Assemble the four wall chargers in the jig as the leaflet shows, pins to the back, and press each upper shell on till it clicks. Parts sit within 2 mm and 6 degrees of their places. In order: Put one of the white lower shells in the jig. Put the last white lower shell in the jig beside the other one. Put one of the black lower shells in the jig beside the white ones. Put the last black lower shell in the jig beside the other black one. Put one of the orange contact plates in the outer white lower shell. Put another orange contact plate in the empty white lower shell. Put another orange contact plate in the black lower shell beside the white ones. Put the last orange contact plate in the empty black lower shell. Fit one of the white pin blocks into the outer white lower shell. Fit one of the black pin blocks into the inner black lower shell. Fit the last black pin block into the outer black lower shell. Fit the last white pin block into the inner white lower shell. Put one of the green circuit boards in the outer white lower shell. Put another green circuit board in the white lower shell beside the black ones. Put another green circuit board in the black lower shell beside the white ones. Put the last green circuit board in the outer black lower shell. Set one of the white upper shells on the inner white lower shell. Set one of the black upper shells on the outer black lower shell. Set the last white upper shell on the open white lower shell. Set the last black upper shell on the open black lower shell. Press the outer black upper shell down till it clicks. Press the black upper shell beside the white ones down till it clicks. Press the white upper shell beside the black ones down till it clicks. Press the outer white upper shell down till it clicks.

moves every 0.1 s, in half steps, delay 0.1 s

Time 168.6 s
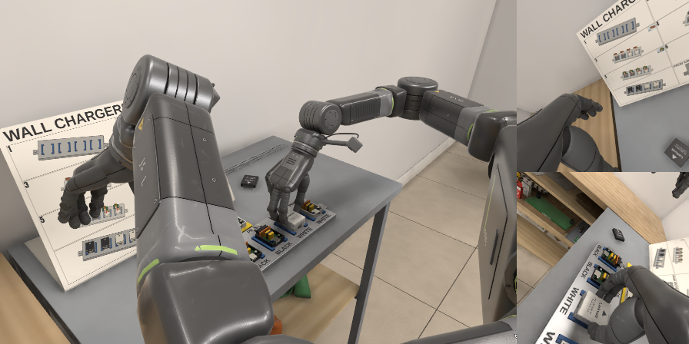C529 R517625423499600499432499427035t515520624i524570626m506570625r490542556l478542551e599576483 L453583355500600500591500458096t515512623i521394624m504394625r487393622l472396602e498557272

hold
R502500499t501509499i500495499m500496499
Rt499500500i500499500m501500500r500499500
Rt499499500i500501500m500501500
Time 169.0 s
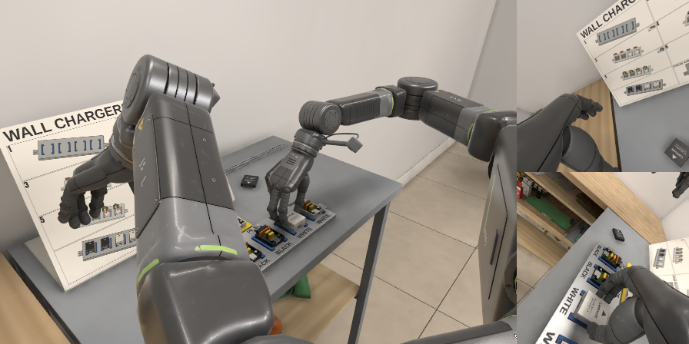C529 R517625423499600499432499427036t516519625i524571626m506571626r490543556l478542551e598576483 L453583355500600500591500458096t515512623i521394624m504394625r487393622l472396602e498557272

R502500499t499499500i500502500m500502500
Rt500499500i500502500m500503500
Rt500498500i500503500
Rt500492500i500509500m500509500r500500503l500499503
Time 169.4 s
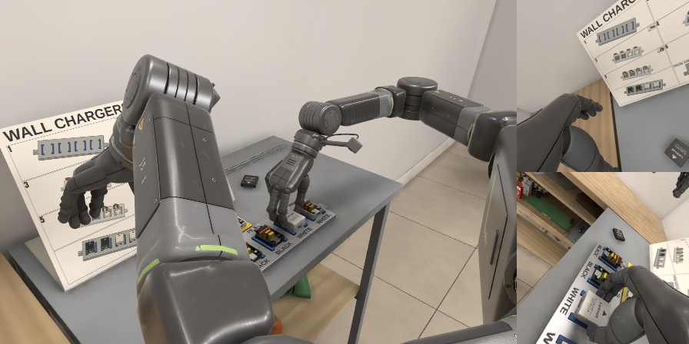C529 R517626423500600499432499427040t516518625i524573626m506573626r490542556l478542551e598576483 L453583355500600500591500458096t515512623i521394624m504394625r487393622l472396602e498557272

R502494499t500488500i500514500m500513500r500499504
R502480499i500512500m500512500r500497505l501498506
R501466504500502500500r500499506l500499503
R488460531500514500500
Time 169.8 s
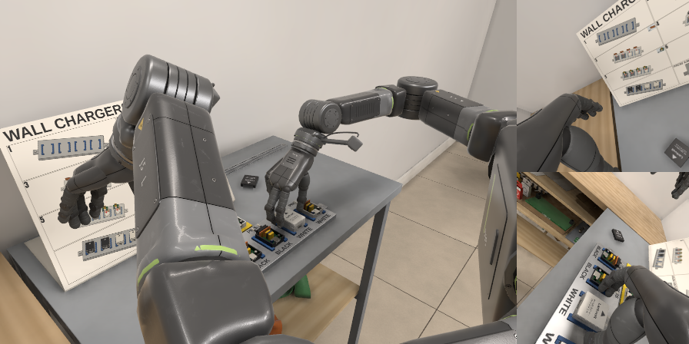C529 R517624423499600499432499427064t515507625i524586626m506586626r490540561l478540555e598576483 L453583355500600500591500458096t515512623i521394624m504394625r487393622l472396602e498557272

R474462560500530500500r500501503l500500502
R463474583502546499500t499500500r500500502e515480504
R459486591502554499500e515482504
R457494592502560499500l501500502
